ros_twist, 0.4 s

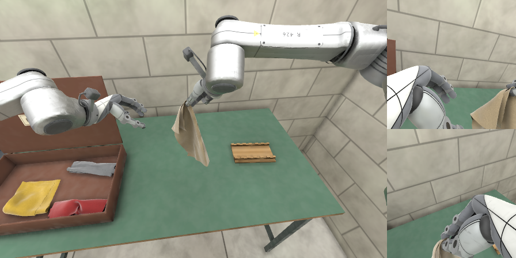R 607 -58 1186, 27 55 -79, 77 -62 -17, 0, tips 17 40 135, 26 53 136, 7 52 135, -11 47 60. L 577 107 1159, 8 -72 -69, -99 -11 -1, 49, tips 13 -18 134, 25 -83 135, 7 -83 135, -11 -44 71. Base. Camera 135 -9 1511, 72 -9 -69, -12 -99 0

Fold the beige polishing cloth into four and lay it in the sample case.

right_twist: {linear: {x: 0.015, y: -0.006, z: -0.005}, angular: {x: -0.20, y: 0.20, z: -0.46}}
right_gripper: {position: 0.000}
right_thumb: {thumb_x: 0.000, thumb_y: 0.000, thumb_z: 0.000}
right_index: {index_x: 0.000, index_y: 0.000, index_z: 0.000}
right_middle: {middle_x: 0.000, middle_y: 0.000, middle_z: 0.000}
right_ring: {ring_x: 0.000, ring_y: 0.000, ring_z: 0.000}
left_twist: {linear: {x: -0.002, y: -0.006, z: -0.058}, angular: {x: -0.17, y: -0.01, z: 0.07}}
left_gripper: {position: 0.049}
left_thumb: {thumb_x: 0.000, thumb_y: 0.000, thumb_z: 0.000}
left_index: {index_x: 0.000, index_y: 0.000, index_z: 0.000}
left_middle: {middle_x: 0.000, middle_y: 0.000, middle_z: 0.000}
left_ring: {ring_x: 0.000, ring_y: 0.000, ring_z: 0.000}
cmd_vel: {linear: {x: 0.000, y: 0.000}, angular: {z: 0.000}}
